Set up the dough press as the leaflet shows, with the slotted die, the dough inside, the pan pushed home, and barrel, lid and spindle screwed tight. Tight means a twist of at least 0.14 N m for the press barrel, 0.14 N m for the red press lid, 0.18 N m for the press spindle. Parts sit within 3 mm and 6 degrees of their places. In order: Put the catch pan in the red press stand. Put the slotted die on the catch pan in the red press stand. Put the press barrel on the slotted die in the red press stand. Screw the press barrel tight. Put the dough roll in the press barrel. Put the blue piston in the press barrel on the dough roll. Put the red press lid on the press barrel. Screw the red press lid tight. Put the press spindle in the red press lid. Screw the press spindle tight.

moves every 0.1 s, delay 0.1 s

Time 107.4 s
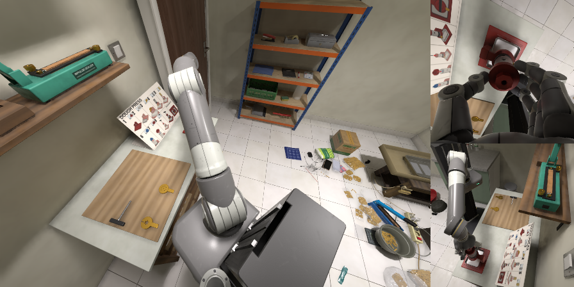C552 R464652449500600500599500484060t500461675i530532677m500544678r470531677e475562354

R501500502501552500500
R501500501500549500500
R501500501500544500500
R501500501500536500500
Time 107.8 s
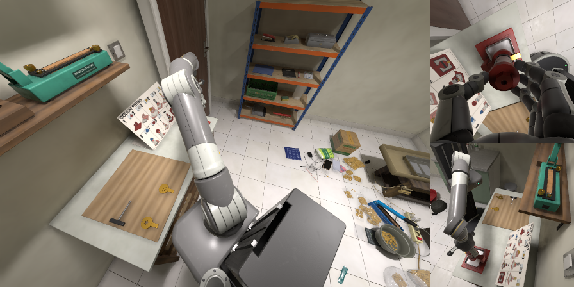C552 R464652450500600500559500419060t500461675i530532677m500544678r470531677e470563353

R501499500500526500500
R501499500500513500500
hold
hold
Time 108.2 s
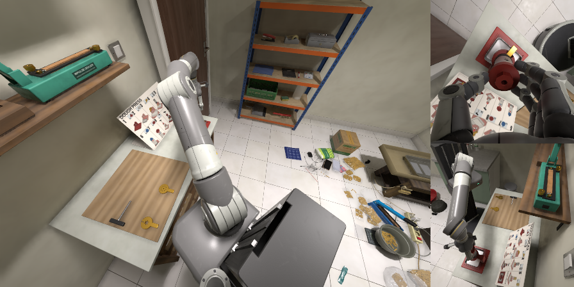C552 R464652450500600500530500405060t500461675i530532677m500544678r470531677e469564353

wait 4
R501498500t500509498i500497499m500491499r500498499
Rt500502500i500499500m500498500r500499500
Rt500499500i500501500m500501500r500501500
R501499500501499500500t500498500i500503500m500502500r500503500
R501499500500498500500t500497500i500504500m500503500r500504500
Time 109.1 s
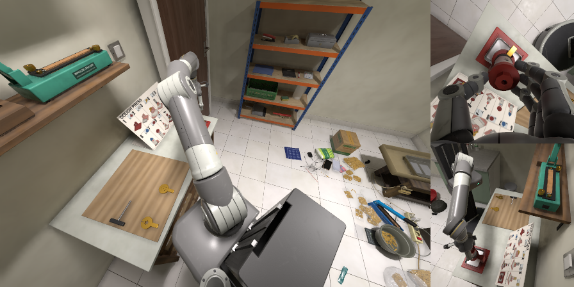C552 R464652450500600500531500405063t500459676i530534678m500546679r470532677e469564353

R500499499500496500500t500495500i500507500m500505500r500508500
R500501500500488500500t500489500i500513500m500509499r500515500
R499500499500477500500t500491500m500505499
R499500499500466500500t500494500m500500499
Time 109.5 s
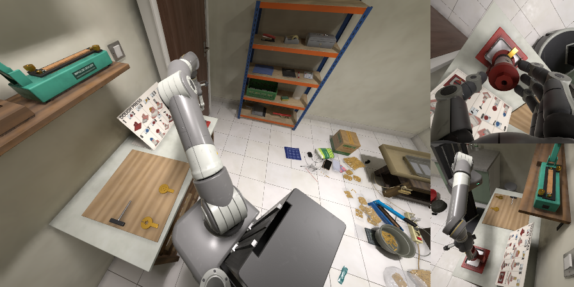C552 R464652450500600500544500410075t500453676i530543678m500552678r470543678e469564353

R499500499500459500500i500504500m500496500
R499500499500456500500
R499500499500456500500
R500500498500456500500
